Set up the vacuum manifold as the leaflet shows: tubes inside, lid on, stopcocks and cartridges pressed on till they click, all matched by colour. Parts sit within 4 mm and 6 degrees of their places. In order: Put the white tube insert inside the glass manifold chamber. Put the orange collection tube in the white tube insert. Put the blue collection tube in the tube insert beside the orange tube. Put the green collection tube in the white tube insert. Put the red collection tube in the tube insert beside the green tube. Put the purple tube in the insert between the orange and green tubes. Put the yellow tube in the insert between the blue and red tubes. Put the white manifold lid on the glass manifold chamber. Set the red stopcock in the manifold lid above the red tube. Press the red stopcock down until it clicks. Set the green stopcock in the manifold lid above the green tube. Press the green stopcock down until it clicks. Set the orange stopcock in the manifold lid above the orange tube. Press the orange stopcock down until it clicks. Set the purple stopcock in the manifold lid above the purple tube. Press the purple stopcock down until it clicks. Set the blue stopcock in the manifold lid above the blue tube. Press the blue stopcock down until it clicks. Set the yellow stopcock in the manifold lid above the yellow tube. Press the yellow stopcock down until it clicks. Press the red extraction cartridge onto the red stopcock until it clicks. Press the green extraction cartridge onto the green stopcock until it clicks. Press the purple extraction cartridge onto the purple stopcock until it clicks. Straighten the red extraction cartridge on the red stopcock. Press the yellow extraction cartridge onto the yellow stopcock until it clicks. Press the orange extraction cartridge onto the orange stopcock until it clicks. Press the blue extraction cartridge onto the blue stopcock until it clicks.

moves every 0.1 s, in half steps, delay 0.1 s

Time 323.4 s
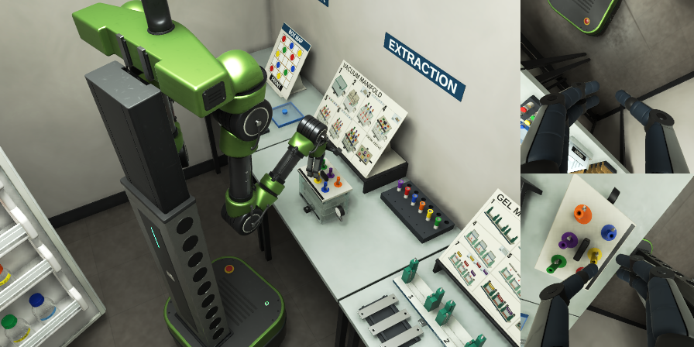C545 R526780532496600492456491411040t500471648i512528650m488527649e461764474 L375798632513599496405514530022t500520646i512481646m488482646e399764547

Rt500458498i500543498m500542498
Rt500468495i500533495m500533495
hold
hold
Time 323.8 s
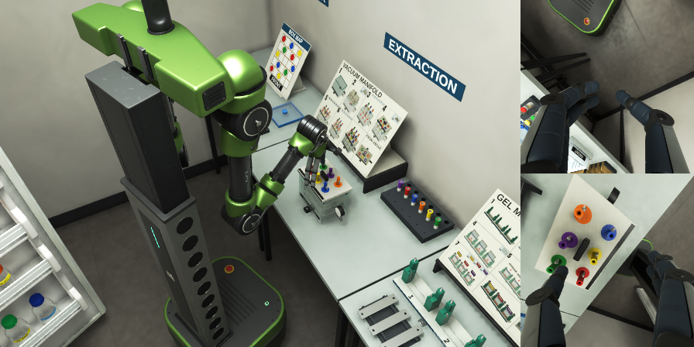C545 R526780532496600492456491411126t500427646i512571648m488571648e461764474 L375798632513599496405514530022t500520646i512481646m488482646e399763547

hold
R525498499t500503500i500497500m500496500
R554498501t500511500i500488500m500488500
R586506502t500511500
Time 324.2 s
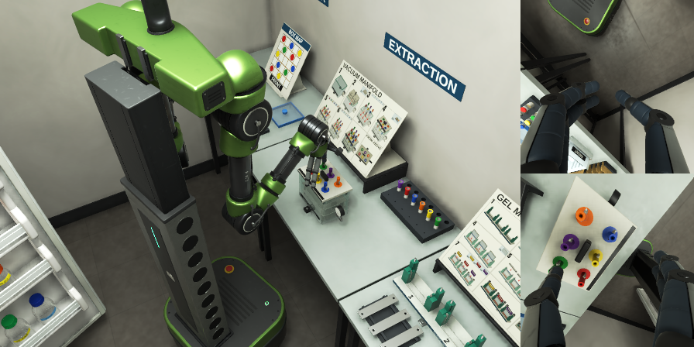C545 R530780532496600492456491411122t500430646i512568647m488568647e464764476 L375798632513599496405514530022t500520646i512481646m488482646e399763547

R608518504t500510499i500490499m500490499
R619528504t500510499i500490499m500490499
R623532503t500511500i500489500m500489500
R623534503503504497500t500512500i500488500m500488500
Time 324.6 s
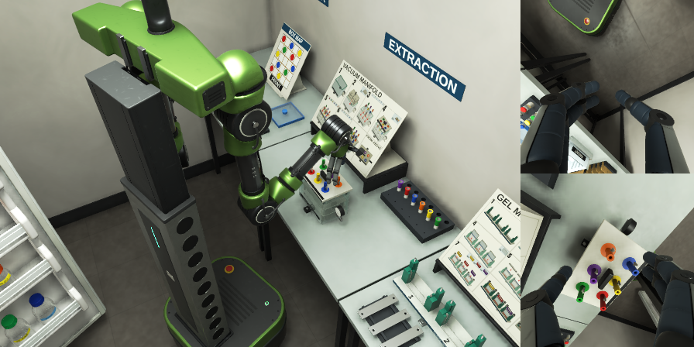C545 R551785533495600492456491411094t500443646i512554646m488555646e477765485 L375798632513599496405514530022t500520646i512481646m488482646e399763547

R622534501505508496500t500512500i500488498m500488498
R620536501507516495500t500511495i500488493m500488494
R620538501510522492500t500511490i500487487m500487488
R619540504512528491500t500513484i500488486m500487486
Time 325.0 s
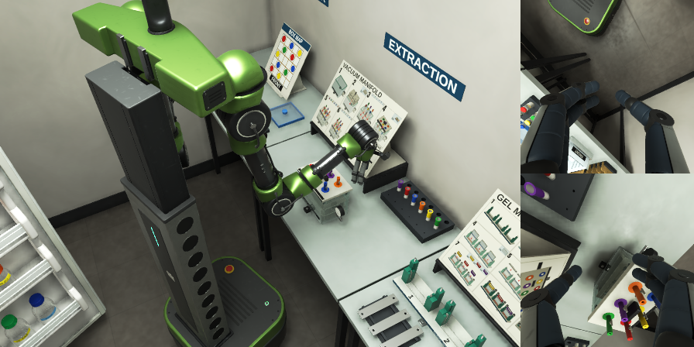C545 R573791534497600496448495415063t500458641i512538640m488539641e491762490 L375798632513599496405514530022t500520646i512481646m488482646e399763547

R618540502511530489500t500512488i500489491m500489490
R618542502511530489500t500511493i500490496m500490495
R617542503510530488500t500511498i500491499m500491499
R615546504510530488500t500509496i500494497m500494497
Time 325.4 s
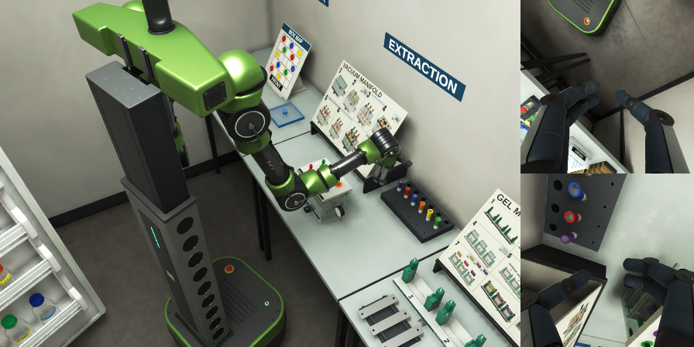C545 R595799535501600503433503425036t500472630i512525631m488525631e502759492 L375798632513599496405514530022t500520646i512481646m488482646e399763547

R606546503510528488500t500503500i500497500m500497500
R584544502508522488500t500506497i500495498m500495498
R560538501507518491500t500514493i500488496m500489496
R530524501t500503499i500497499m500497499
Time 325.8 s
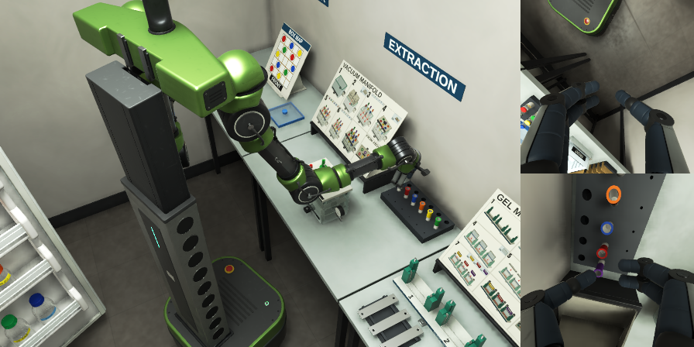C545 R612807535508599507424510436020t500482626i512518629m488519629e512755494 L375798632513599496405514530022t500520646i512481646m488482646e399763547

R511510502t500496503i500503502m500503502
hold
Rt500495503
hold
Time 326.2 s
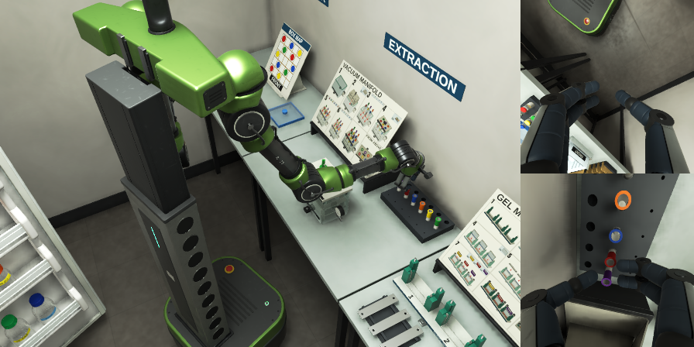C545 R614809536509599508422512438026t500478629i512521631m488521630e513754494 L375798632513599496405514530022t500520646i512481646m488482646e399763547

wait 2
R497514499500502500500
R497530499
R497540499
R497538499
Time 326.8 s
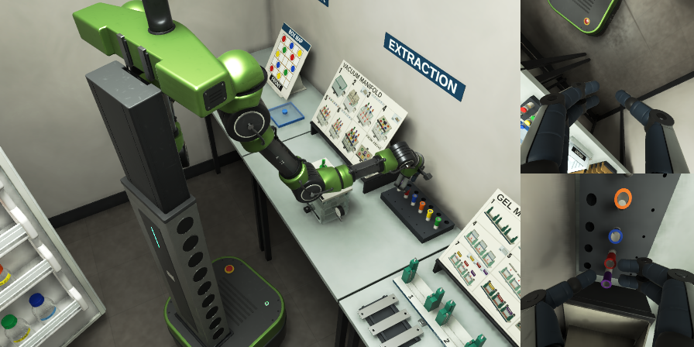C545 R614812536509599508422512439027t500478629i512521631m488521631e513754494 L375798632513599496405514530022t500520646i512481646m488482646e399763547

R497524499
R499510498499500498500
R499500498
hold
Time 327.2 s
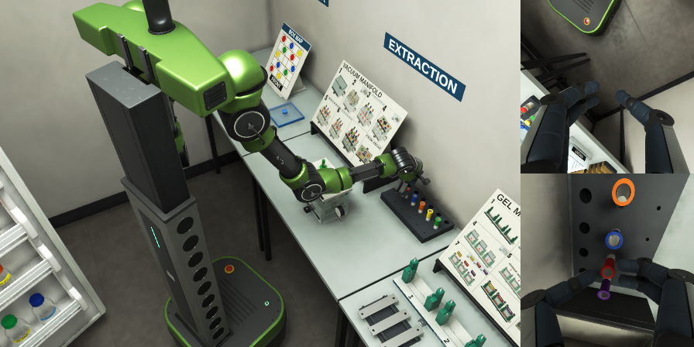C545 R614816536509599507422512439027t500478629i512521631m488521631e513754495 L375798632513599496405514530022t500520646i512481646m488482646e399763547

hold
hold
Rt500504500i500496500m500496500
Rt500505500i500495500m500495500
Rt500505500i500495500m500495500
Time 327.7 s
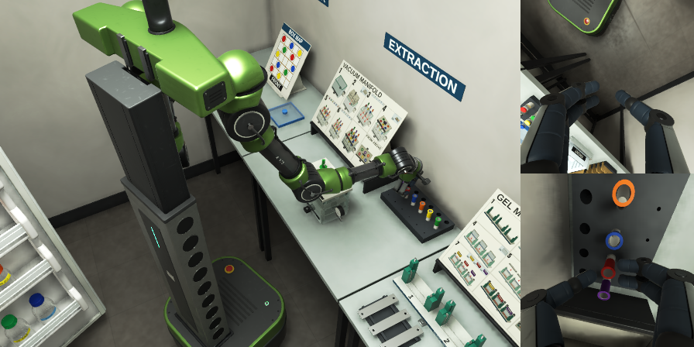C545 R614816536510599507422512439021t500480629i512519631m488519631e513754494 L375798632513599496405514530022t500520646i512481646m488482646e399763547

Rt500505500i500495500m500495500
Rt500505500i500495500m500495500
Rt500505500i500495500m500495500
Rt500505500i500495500m500495500
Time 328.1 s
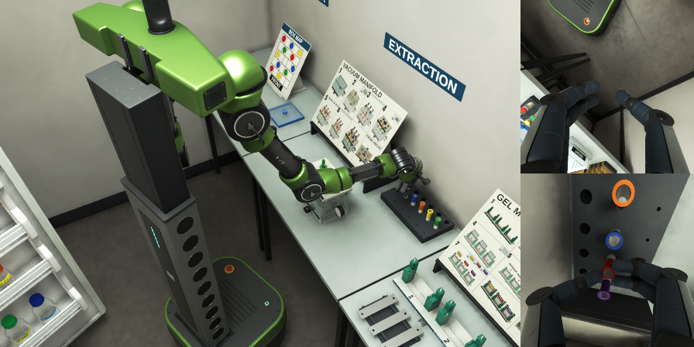C545 R614816536510599507422512439010t500486629i512513631m488513631e513754494 L375798632513599496405514530022t500520646i512481646m488482646e399763547

Rt500506496i500495497m500495497
R497494499t500503498i500498499m500498499
R497472499t500503499i500497499m500497499
R494446500500498500500t500502500
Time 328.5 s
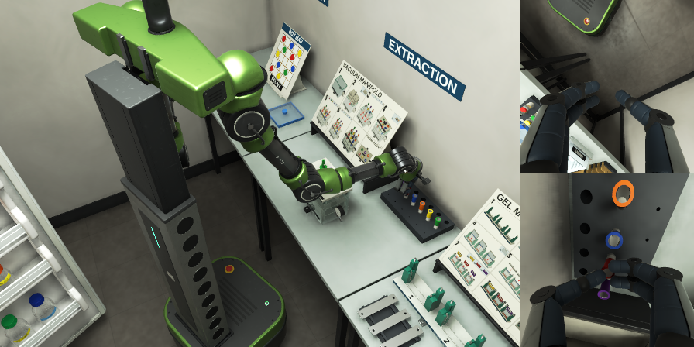C545 R614815535510599507422512439004t500489628i512510630m488510630e512754494 L375798632513599496405514530022t500520646i512481646m488482646e399763547

R475422503500490500500t500503499i500498499
R451410506500480500500t500504498i500497499m500497499
R427406511500470500500t500505497i500496498m500496498
R411408512501464502500
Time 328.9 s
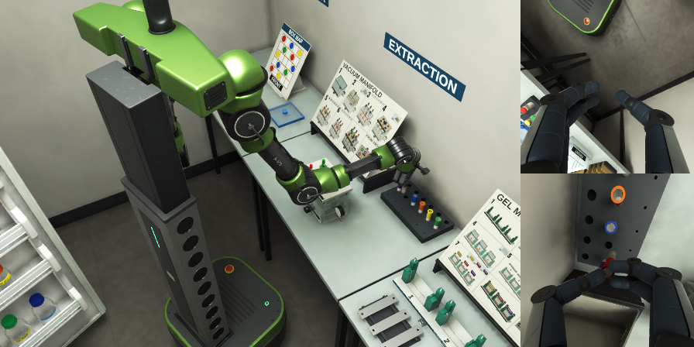C545 R607800537510599508429513431004t500489629i512510630m488510630e507757493 L375798632513599496405514530022t500520646i512481646m488482646e399763547

R402414513501462502500t500506497m500495498
R398418513501462502500t500507496i500495497
R394422514500462500500m500495497
R391426516498462501500t500508495i500494497m500494497
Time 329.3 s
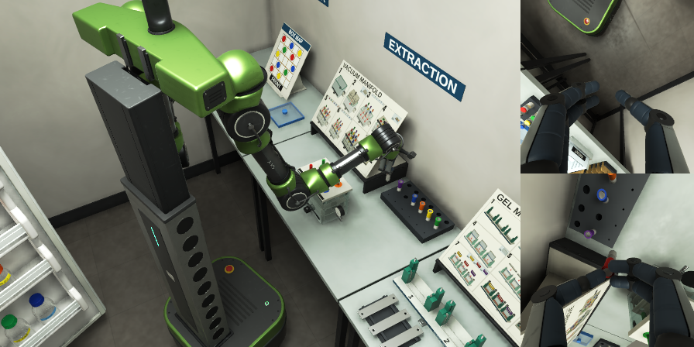C545 R589785539508599510447513416003t500489629i512510630m488510630e498760491 L375798632513599496405514530022t500520646i512481646m488482646e399763547

R387432517499462503500t500507495
R384436516499462503500t500507496i500495498m500495497
R382442517501462502500t500506496
R380446517501462502500i500496498
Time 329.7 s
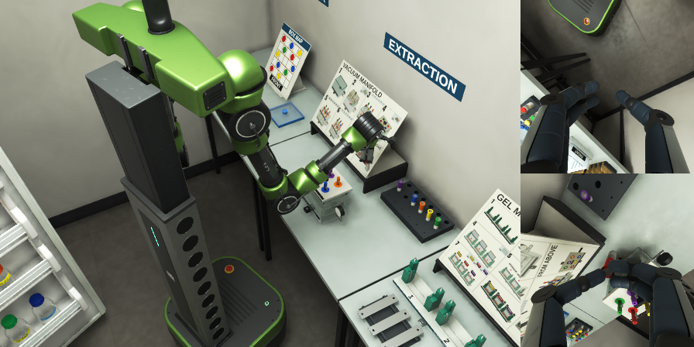C545 R569773542505599511467512406003t500489629i512510630m488510630e491762490 L375798632513599496405514530022t500520646i512481646m488482646e399763547

R379450518501462502500m500496498
R376456517501462502500t500506497
R372464518499462503500
R372474518499462503500t500505497
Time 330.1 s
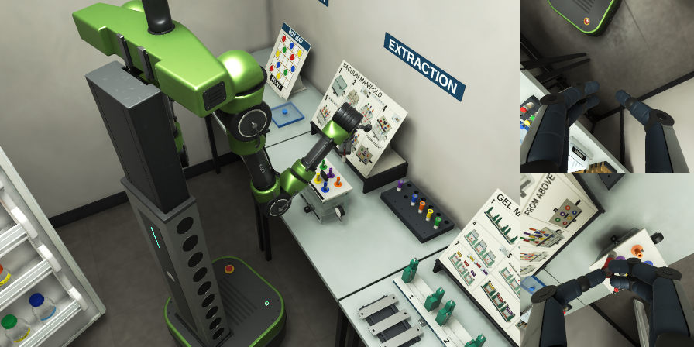C545 R546765546503599512490512401003t500489629i512510630m488510630e483764488 L375798632513599496405514530022t500520646i512481646m488482646e399763547

R374486518499464503500
R382500517501466502500i500497498m500497498
R412520512501474502500
R447534507501484502500i500497499
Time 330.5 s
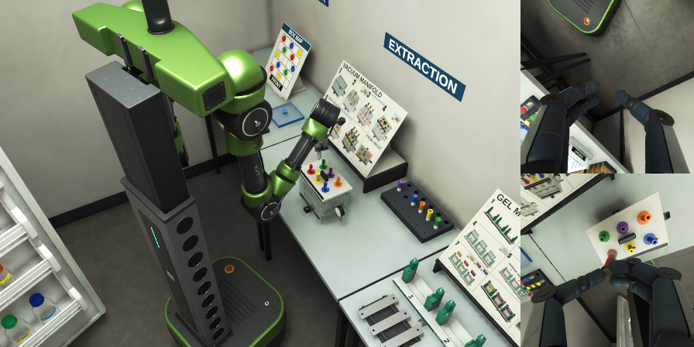C545 R526765549500599512510512401003t500489629i512510630m488510630e474765484 L375798632513599496405514530022t500520646i512481646m488482646e399763547

R477530502501492502500
hold
hold
hold
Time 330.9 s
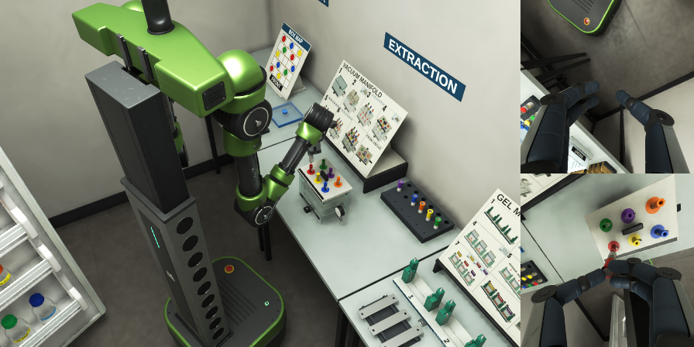C545 R523769549499599512514512402003t500490629i512510630m488510630e471765482 L375798632513599496405514530022t500520646i512481646m488482646e399763547

hold
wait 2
R498504494506500500500
R498510494511500500500
R496514495
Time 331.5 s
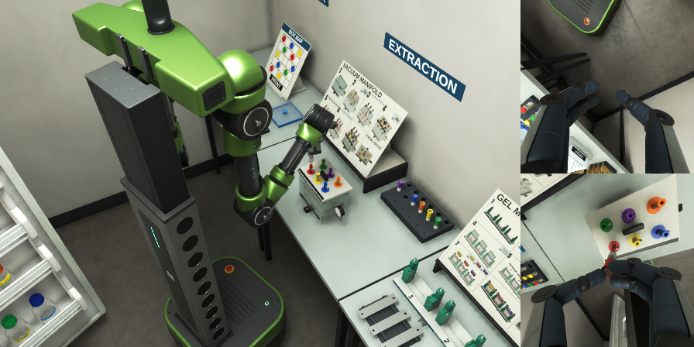C545 R523769549499599515514515402003t500490629i512510630m488510630e469765480 L375798632513599496405514530022t500520646i512481646m488482646e399763547

R496514495506500500500
R497518497
R499520496
R499526496
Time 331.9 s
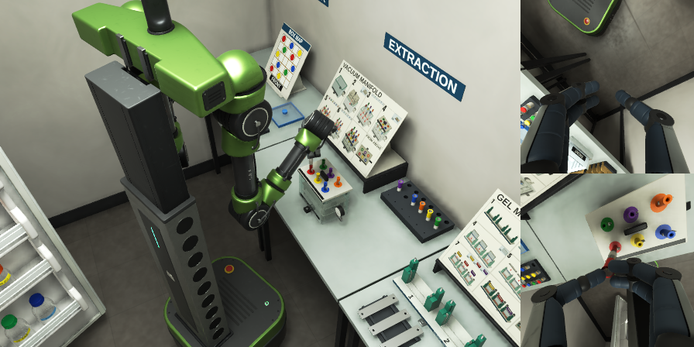C545 R523772549499598518514518403003t500489629i512510630m488510630e466765478 L375798632513599496405514530022t500520646i512481646m488482646e399763547

R499532496t500506496i500496498m500496498
R499538496t500509495i500494498m500494498
R499538496t500511494i500492497m500492497
R499538496t500516491i500489495m500489495
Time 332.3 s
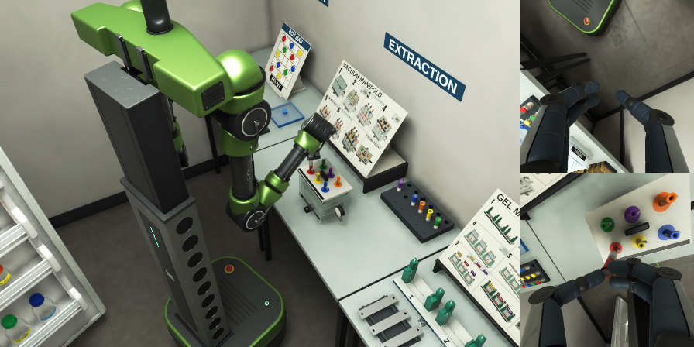C545 R522774549500598519514519403004t500488627i512509628m488509628e465764477 L374798632513599496405514530022t500520646i512481646m488482646e399763547

R500536496t500520486i500485492m500485492
R503526497t500522484i500484491m500484491
R503516497m500483491
R503506497t500523484i500483491
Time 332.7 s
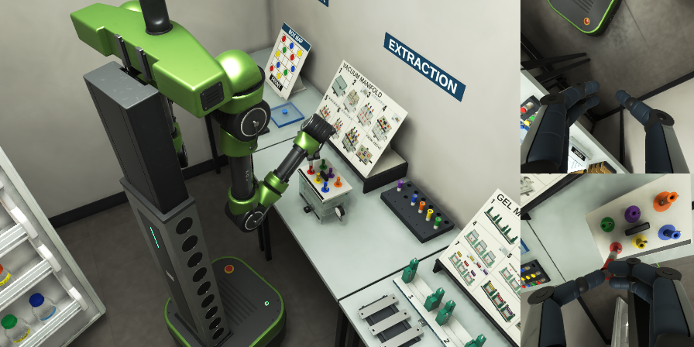C545 R522774549500598519514519403003t500489626i512509628m488509628e465765477 L374798632513599496405514530022t500520646i512481646m488482646e399763547

R502498499
R502496499t500523483i500483490m500483490
Rt500521484i500484490m500484490
Rt500519486i500485491m500485491
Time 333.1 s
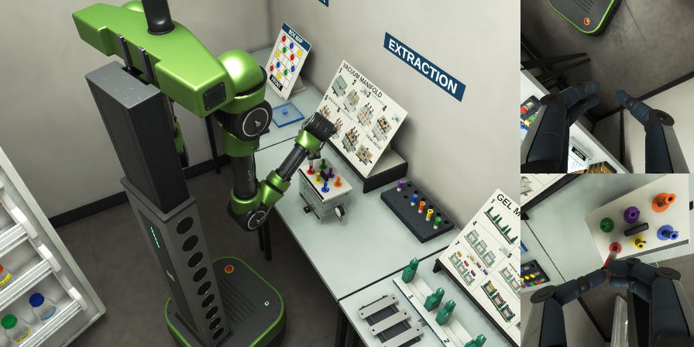C545 R523773549499598518514518403001t500491627i512509629m488509629e466765478 L375798632513599496405514530022t500520646i512481646m488482646e399764547

Rt500515489i500488493m500488493
Rt500507496i500493497m500493497
Rt500504499i500495499m500496499
Rt500502500i500498499m500498499
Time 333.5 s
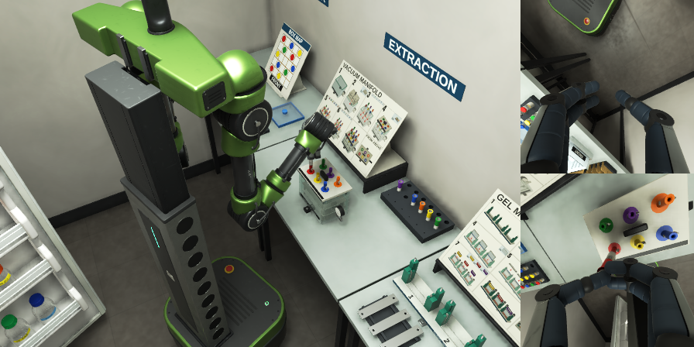C545 R523774549499598517514517403000t500496625i512505629m488505629e466765478 L375798632513599496405514530022t500520646i512481646m488482646e399764547

Rt500500501i500499500m500499500
Rt500499501i500500499m500501500
Rt500497502i500501500
Rt500494503i500504501m500504501
R499500498i500505502
R499502498t500496502i500504501m500503501
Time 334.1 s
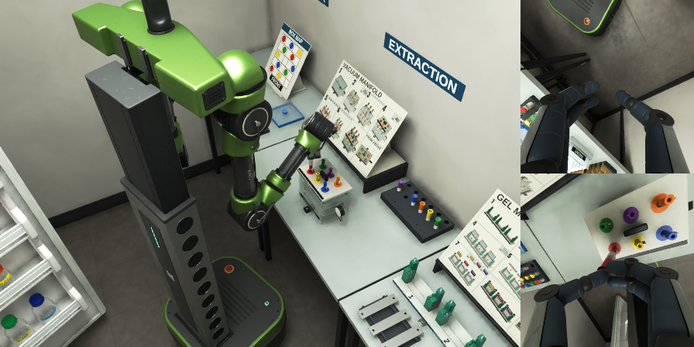C545 R523773549499598517514517403000t500491628i512508630m488508630e466765478 L375798632513599496405514530022t500520646i512481646m488482646e399763547

Rt500497502i500501501
hold
hold
hold
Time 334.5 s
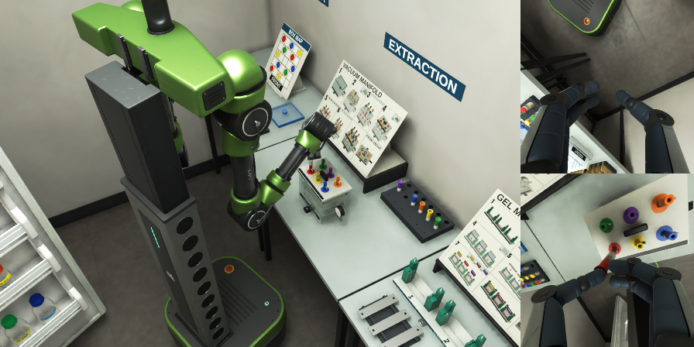C545 R523773549499598518514518403004t500489629i512510631m488510630e466765478 L375798632513599496405514530022t500520646i512481646m488482646e399763547

Rt500489501i500509500m500509501
Rt500484501i500512500m500512501
Rt500483500
Rt500488499m500506500
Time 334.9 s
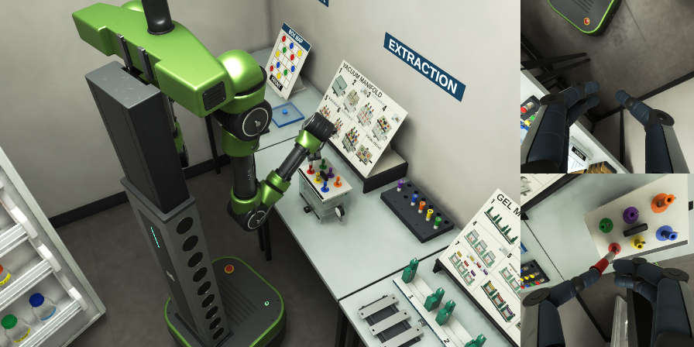C545 R523774549499598517514517403026t500477630i512519631m488519631e466765478 L375798632513599496405514530022t500520646i512481646m488482646e399764547

hold
Rt500502500
Rt500506500
Rt500506500
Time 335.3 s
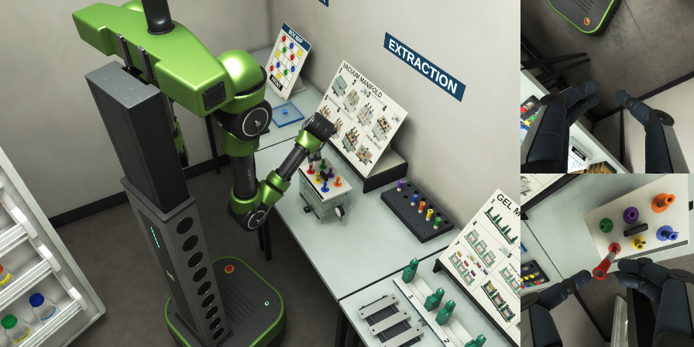C545 R523774549499598517514517403031t500473629i512521631m488522631e466765478 L375798632513599496405514530022t500520646i512481646m488482646e399763547

R501486497t500504500
R502460495500502500500
R523464487500508500500
R557496470498516501500
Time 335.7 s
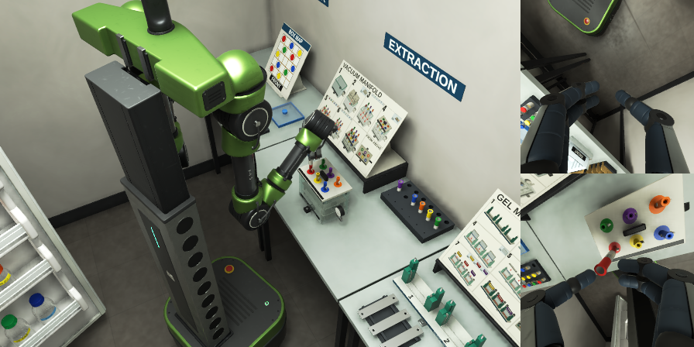C545 R524769548499598517512517402028t500477629i512522631m488522631e468765480 L375798632513599496405514530022t500520646i512481646m488482646e399763547

R586532457498524501500
R602552448498530501500
R606558447498532501500
R607558444497532499500
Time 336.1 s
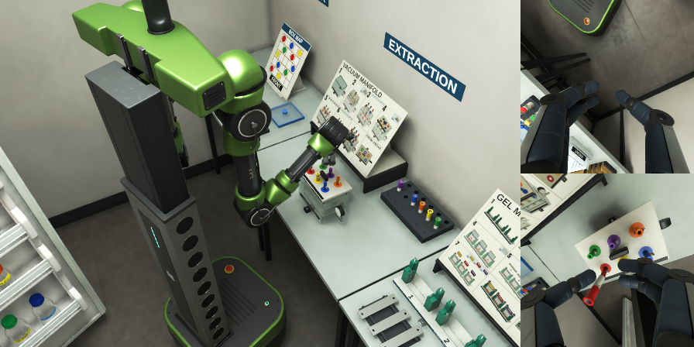C545 R541777540501599517496517401028t500477629i512522631m488522631e471765481 L375798632513599496405514530022t500520646i512481646m488482646e399763547

R607556444497532499500
R607554444497532499500
R610552446497532499500
R612550445499532498500
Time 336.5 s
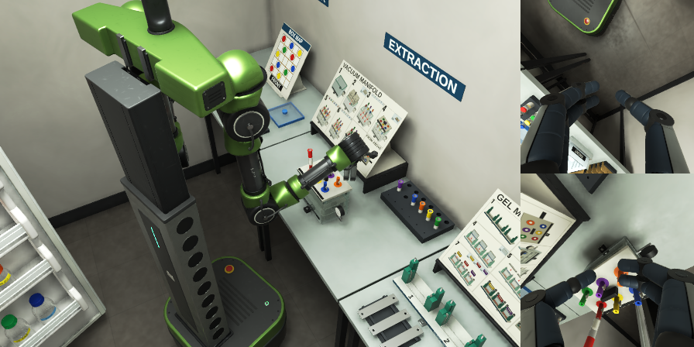C545 R561787530503599515476515404028t500477629i512522631m488522631e477765483 L375798632513599496405514530022t500520646i512481646m488482646e399763547

R612546445499532498500
R612544445497532499500
R614542444497532499500
R614540444497532499500
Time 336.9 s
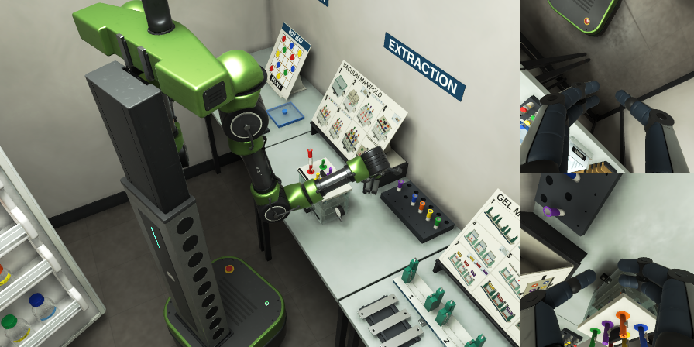C545 R582795521505599513458514411028t500477629i512522631m488522631e488763484 L375798632513599496405514530022t500520646i512481646m488482646e399763547

R615536442497532499500
R615534443497532499500
R615530443497532499500
R615528443497532499500
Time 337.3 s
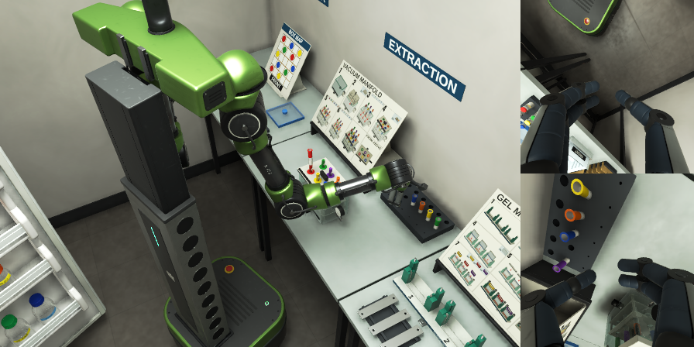C545 R603802510507599511441513421028t500477629i512522631m488522631e503759484 L375798632513599496405514530022t500520646i512481646m488482646e399763547

R615524443497532499500
R614524444499532498500
R601522451499528498500
R579520461499522498500
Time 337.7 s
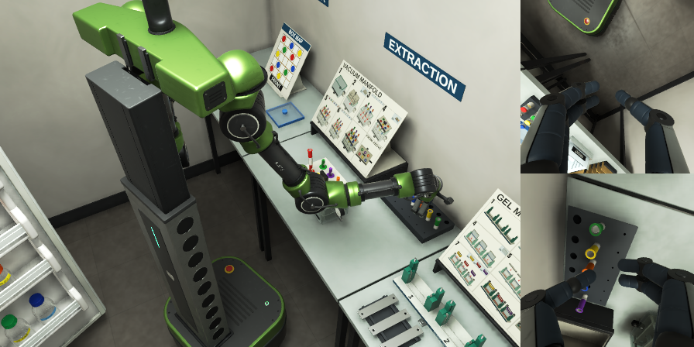C545 R623807500508599509426512433028t500477629i512522631m488522631e519752482 L375798632513599496405514530022t500520646i512481646m488482646e399763547

R551514476497516499500
R524508489
hold
hold
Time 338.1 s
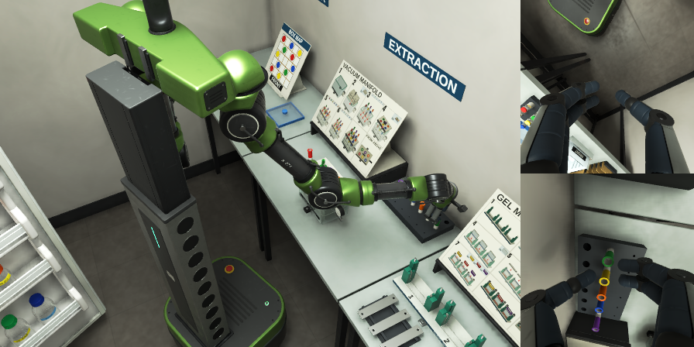C545 R630809497509599507422511439028t500477629i512522631m488522631e525748481 L375798632513599496405514530022t500520646i512481646m488482646e399763547

R498496501
hold
hold
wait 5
R498512501502500499500
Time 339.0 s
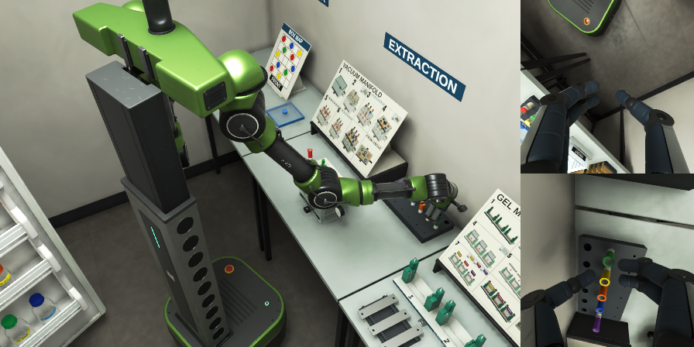C545 R630809497509599507422512439028t500477629i512522631m488522631e525748482 L375798632513599496405514530022t500520646i512481646m488482646e399763547

R501528502
R503536501
R502532499
R498520501
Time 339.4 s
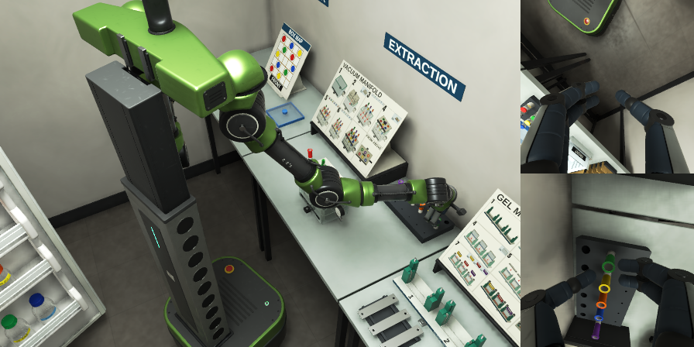C545 R631815497509599508422512439028t500477629i512522631m488522631e526747481 L375798632513599496405514530022t500520646i512481646m488482646e399763547

hold
hold
hold
R497498499
hold
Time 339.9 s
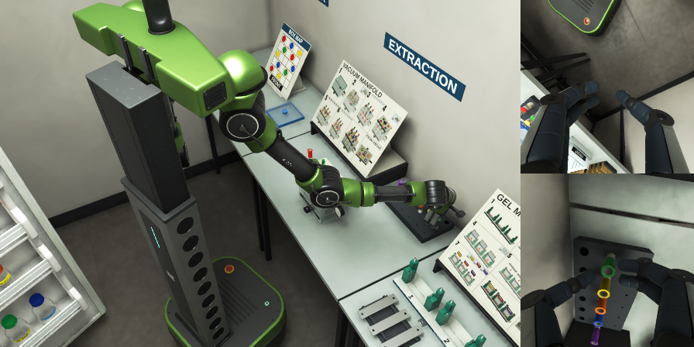C545 R631816497509599508422512439028t500477629i512522631m488522631e526747481 L375798632513599496405514530022t500520646i512481646m488482646e399763547

hold
Rt500505500i500495500m500495500
hold
Rt500505500i500495500m500495500
Rt500505500i500494500m500494500
Rt500505500i500495500m500495500
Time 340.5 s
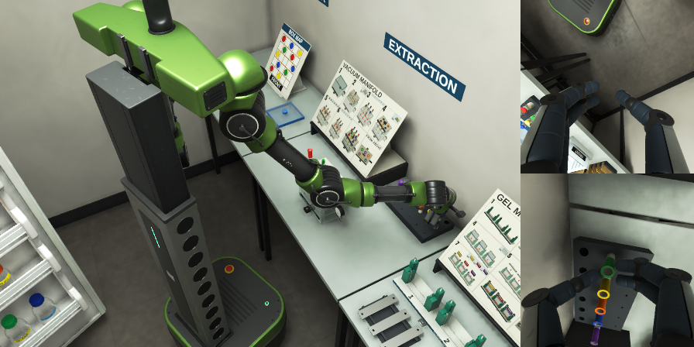C545 R631816497509599508422512439018t500482629i512517631m488517631e526747481 L375798632513599496405514530022t500520646i512481646m488482646e399763547

Rt500505500i500494500m500494500
Rt500503500i500498500m500498500
Rt500507496i500494497m500494497
Rt500505497i500496498m500496498
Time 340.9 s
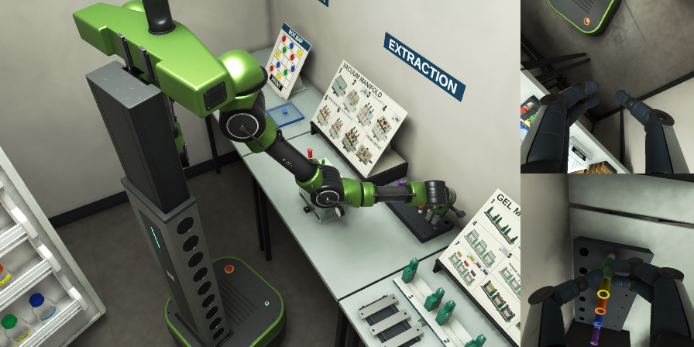C545 R631816497509599508422512439008t500487629i512512631m488512631e526747481 L375798632513599496405514530022t500520646i512481646m488482646e399763547

Rt500503499m500497499
R498484501t500502499
R498460501t500503499i500497499m500497499
R494432502500496500500t500504498
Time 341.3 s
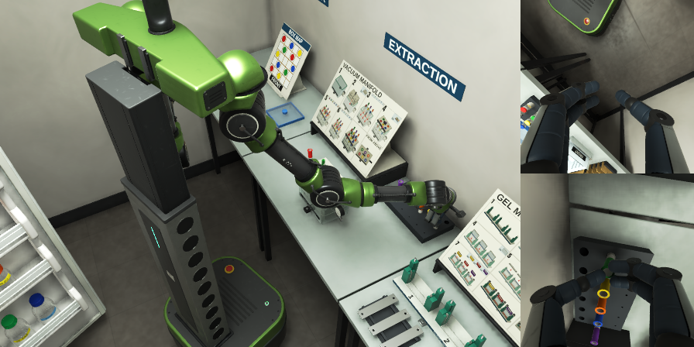C545 R631815497509599508422512439004t500489628i512510630m488510630e526747481 L375798632513599496405514530022t500520646i512481646m488482646e399763547

R485408506500490500500i500496499m500496498
R468400516500484500500t500505497i500496498
R443406530500480500500t500506497i500495498m500495498
R421422545500478500500t500506496m500495497
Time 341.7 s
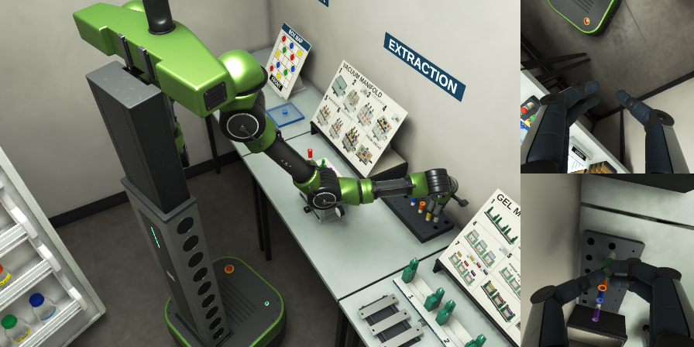C545 R627799499509599509426513434004t500489629i512510630m488510630e521750482 L375798632513599496405514530022t500520646i512481646m488482646e399763547

R405438555500478500500t500507496i500495497
R399452560501478502500i500494497m500494497
R395460561501478502500
R394466564501476502500
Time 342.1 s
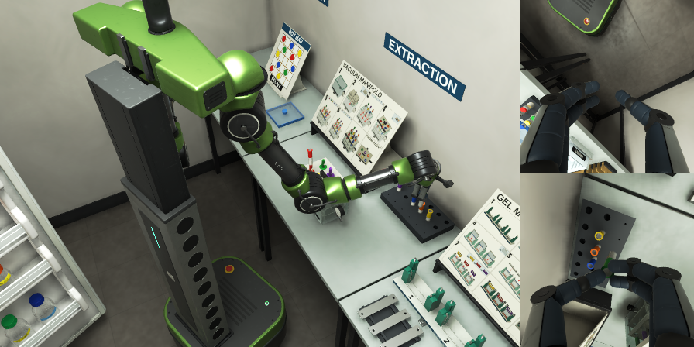C545 R611788509508599510436513424003t500489629i512509630m488510630e510756484 L375798632513599496405514530022t500520646i512481646m488482646e399763547

R392468564501476502500i500495497m500495497
R391470563501476502500t500506496
R393470562501476502500i500496498m500496498
R393470562501476502500
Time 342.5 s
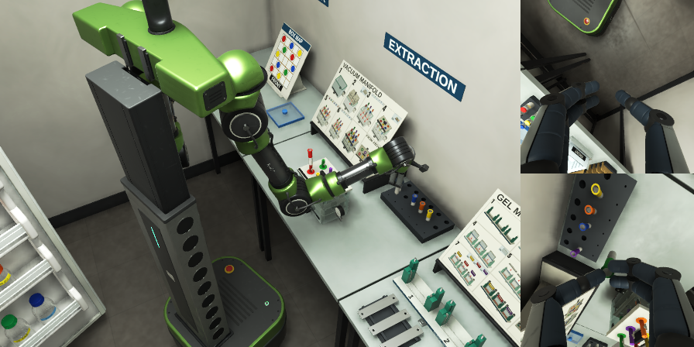C545 R592783520507599510448512416003t500489629i512509630m488509630e498761486 L375798632513599496405514530022t500520646i512481646m488482646e399763547

R394470564501476502500
R394470564501478502500
R393468562503478501500
R395466561503478501500
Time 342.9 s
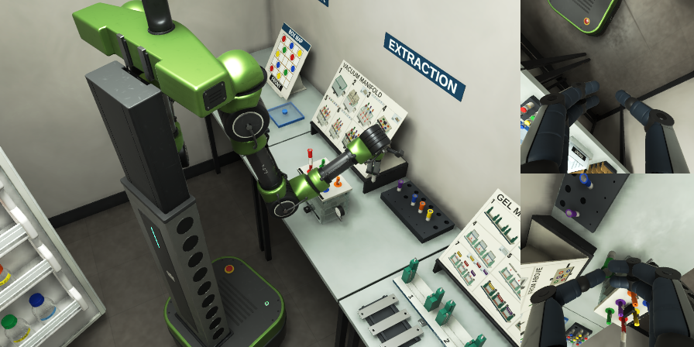C545 R573777532505599511460512409003t500489629i512509630m488509630e488763487 L375798632513599496405514530022t500520646i512481646m488482646e399763547

R395462561500476500500
R397460560500476500500
R396460559501476502500
R398460558501478502500
